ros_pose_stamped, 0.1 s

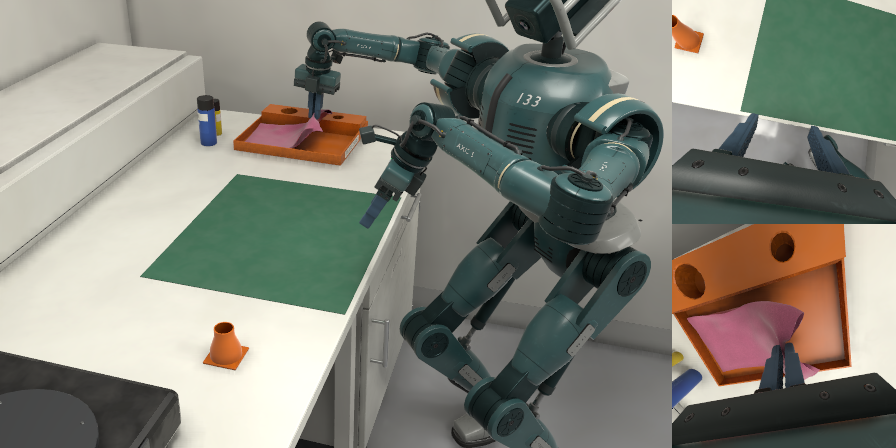R 258 -603 97, 6 -8 -100, -69 72 -10, 5. L 431 40 167, 34 -32 -88, -69 -73 0, 70. Base. Camera 1016 1086 824, -38 -78 -50, -90 44 1
right_pose: {position: {x: 0.2581, y: -0.6027, z: 0.0966}, orientation: {x: -0.372, y: 0.927, z: -0.047, w: 0.013}}
right_gripper: {position: 0.0052}
left_pose: {position: {x: 0.4310, y: 0.0401, z: 0.1666}, orientation: {x: 0.902, y: -0.360, z: 0.223, w: 0.087}}
left_gripper: {position: 0.0697}
base: {forward: 0.0000, left: 0.0000, turn_left: 0.000}

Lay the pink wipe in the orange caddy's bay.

right_pose: {position: {x: 0.2410, y: -0.5876, z: 0.0697}, orientation: {x: -0.384, y: 0.923, z: -0.020, w: 0.005}}
right_gripper: {position: 0.0035}
left_pose: {position: {x: 0.4312, y: 0.0402, z: 0.1666}, orientation: {x: 0.902, y: -0.360, z: 0.223, w: 0.087}}
base: {forward: 0.0000, left: 0.0001, turn_left: 0.000}
